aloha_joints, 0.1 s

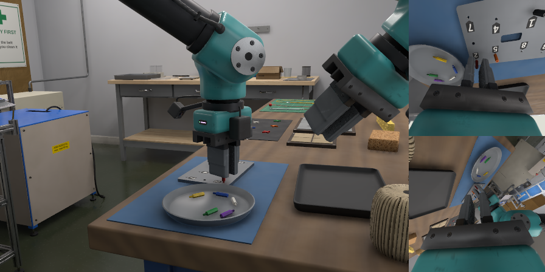R joints 0 45 72 24 73 -63, 693 -192 138, -12 67 -73, -79 38 49, 14. L joints -23 61 72 -22 57 119, 732 -8 34, 0 0 -100, 99 -12 0, 13. Camera 249 -349 224, 77 60 -22, 62 -79 -2
[-0.396, 1.064, 1.262, -0.385, 0.995, 2.084, 0.14, -0.004, 0.783, 1.252, 0.412, 1.267, -1.094, 0.15]

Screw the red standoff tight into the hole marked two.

[-0.397, 1.065, 1.262, -0.390, 0.996, 2.546, 0.14, -0.004, 0.783, 1.252, 0.412, 1.267, -1.094, 0.15]
